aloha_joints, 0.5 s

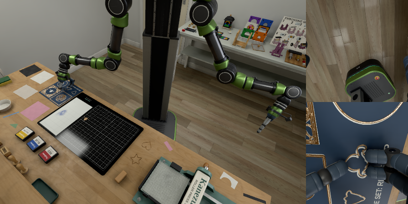R joints 90 7 85 38 -80 106, 151 -669 3, 0 0 -100, -95 32 0, 20, tips 0 -20 128, 12 18 131, -12 18 131. L joints 72 30 66 39 -108 76, 311 716 87, 1 1 -100, 76 -64 0, 126, tips 0 75 145, 12 -74 147, -12 -74 147. Torso joints 637. Base. Camera 1044 96 898, -70 -8 -71, -15 99 4
[1.258, 0.524, 1.149, 0.684, -1.885, 1.324, 1.00, 0.000, 0.075, 0.145, 0.012, -0.074, 0.147, -0.012, -0.074, 0.147, 1.565, 0.121, 1.485, 0.668, -1.388, 1.852, 0.16, 0.000, -0.020, 0.128, 0.012, 0.018, 0.131, -0.012, 0.018, 0.131, 0.637, 0.000, 0.000, 0.000]

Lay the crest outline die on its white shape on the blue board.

[1.258, 0.524, 1.149, 0.684, -1.885, 1.325, 1.00, 0.000, 0.075, 0.145, 0.012, -0.074, 0.147, -0.012, -0.074, 0.147, 1.564, 0.121, 1.484, 0.668, -1.387, 1.852, 0.22, 0.000, -0.023, 0.129, 0.012, 0.021, 0.131, -0.012, 0.021, 0.131, 0.637, 0.000, 0.000, 0.000]
